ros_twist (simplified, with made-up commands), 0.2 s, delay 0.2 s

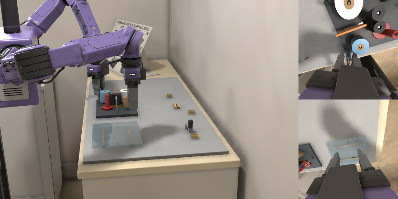R 443 -343 143, 0 0 -100, -10 -99 0, 58. L 367 55 68, 0 0 -100, -59 -81 0, 26. Base. Camera 230 -1585 574, 20 93 -32, 98 -22 -2

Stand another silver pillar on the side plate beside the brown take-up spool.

right_twist: {linear: {x: 0.000, y: 0.000, z: 0.000}, angular: {x: 0.00, y: 0.00, z: 0.00}}
right_gripper: {position: 0.058}
left_twist: {linear: {x: 0.000, y: 0.003, z: 0.106}, angular: {x: 0.00, y: 0.00, z: 0.00}}
left_gripper: {position: 0.026}
cmd_vel: {linear: {x: 0.000, y: 0.000}, angular: {z: 0.00}}
